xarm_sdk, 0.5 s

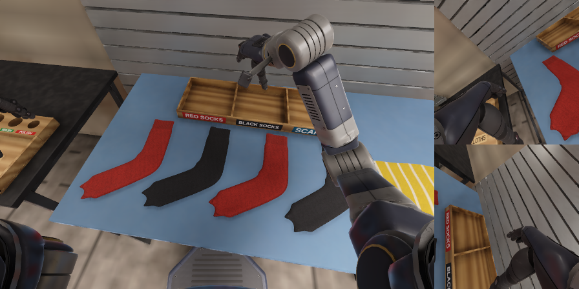R 589 -102 1057, 41 -16 -90, 79 55 26, 96, tips 15 -12 123, 21 106 124, 4 106 125, -13 107 122, -28 104 102. L 378 484 1034, 0 0 -100, -100 0 0, 96, tips 15 12 123, 21 -106 124, 4 -106 125, -13 -107 122, -28 -104 102. Base. Head 0 55. Camera 105 1 1377, 57 0 -82, 0 -100 0
right.set_servo_cartesian([588.9, -102.0, 1056.6, 163.9, 20.7, 119.2])
right.set_gripper_position(850)
right.move_thumb(14.9, -12.0, 123.1)
right.move_index(21.1, 105.6, 124.2)
right.move_middle(4.0, 106.3, 125.3)
right.move_ring(-12.5, 106.7, 121.6)
right.move_little(-28.1, 104.4, 102.2)
left.set_servo_cartesian([377.6, 483.6, 1034.1, 179.9, -0.2, -90.0])
left.set_gripper_position(850)
left.move_thumb(15.0, 12.1, 123.1)
left.move_index(21.1, -105.7, 124.2)
left.move_middle(4.0, -106.2, 125.3)
left.move_ring(-12.5, -106.9, 121.6)
left.move_little(-28.1, -104.4, 102.2)
base.move(0.0, 0.0, 0.0)
head.move(0.0, 55.1)

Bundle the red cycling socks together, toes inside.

right.set_servo_cartesian([558.4, -168.8, 981.6, 173.9, 14.6, 125.9])
left.set_servo_cartesian([377.5, 483.6, 1034.2, 180.0, -0.1, -90.0])
base.move(0.1, 0.0, 0.0)
